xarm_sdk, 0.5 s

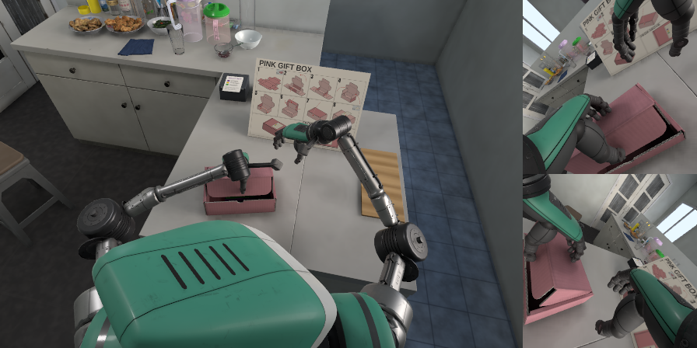R 654 -140 967, 11 10 -99, 70 69 15, 65, tips 15 7 124, 21 87 125, 4 87 125, -12 87 121, -27 90 109. L 588 3 923, 5 1 -100, -100 -4 -5, 73, tips 15 -3 125, 21 -91 125, 4 -92 125, -13 -88 122, -27 -87 110. Base. Camera -25 -18 1672, 64 -4 -76, -4 -100 2
right.set_servo_cartesian([654.3, -139.7, 966.9, 171.4, 0.3, 134.6])
right.set_gripper_position(574)
right.move_thumb(14.5, 7.0, 124.0)
right.move_index(21.0, 87.0, 125.1)
right.move_middle(4.1, 86.6, 125.4)
right.move_ring(-12.4, 87.3, 121.4)
right.move_little(-27.2, 89.5, 109.1)
left.set_servo_cartesian([587.8, 3.4, 923.0, -177.2, 0.5, -87.6])
left.set_gripper_position(644)
left.move_thumb(14.8, -3.4, 124.6)
left.move_index(20.8, -90.6, 125.1)
left.move_middle(4.1, -91.6, 124.9)
left.move_ring(-12.7, -88.1, 121.8)
left.move_little(-26.9, -87.1, 109.8)
base.move(0.0, 0.0, 0.0)

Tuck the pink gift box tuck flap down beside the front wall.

right.set_servo_cartesian([654.9, -139.7, 966.5, 171.5, 0.3, 134.6])
right.move_thumb(14.7, 6.9, 124.0)
right.move_index(21.0, 87.2, 125.1)
right.move_middle(4.1, 86.8, 125.4)
right.move_ring(-12.4, 86.9, 121.4)
right.move_little(-27.1, 89.0, 109.2)
left.set_servo_cartesian([590.5, 3.2, 917.6, -175.8, 0.6, -87.4])
left.set_gripper_position(475)
left.move_thumb(14.8, -10.4, 124.7)
left.move_index(20.8, -86.6, 125.1)
left.move_middle(4.1, -88.6, 124.9)
left.move_ring(-12.7, -85.3, 122.0)
left.move_little(-27.6, -87.7, 109.1)
base.move(0.1, -0.1, 0.0)
